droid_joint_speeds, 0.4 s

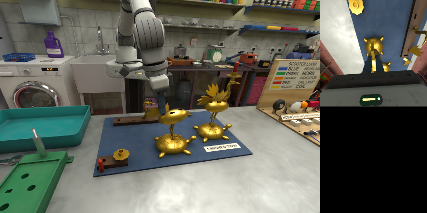R joints -23 56 64 14 59 -92, 682 312 178, -6 20 -98, -95 -30 0, 11. Torso joints 587. Camera 1118 340 408, -89 -7 -45, -11 99 5

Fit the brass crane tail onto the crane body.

[0.00, 0.04, -0.02, 0.04, 0.00, -0.02, 1.00, 0.000]
